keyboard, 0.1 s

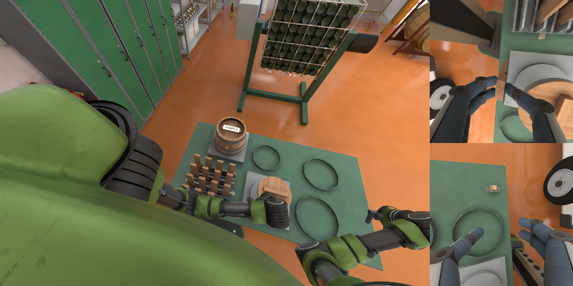R 694 739 -10, 11 94 -33, -26 -30 -92, 59, tips 0 -39 145, 12 37 146, -12 37 146. L 211 767 64, -6 98 -20, 28 21 94, 8, tips 0 12 144, 12 -13 146, -12 -14 146. Base. Camera 1004, 0 86 51, 100 0 0

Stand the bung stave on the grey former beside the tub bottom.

L> d20 f7 s4 x8
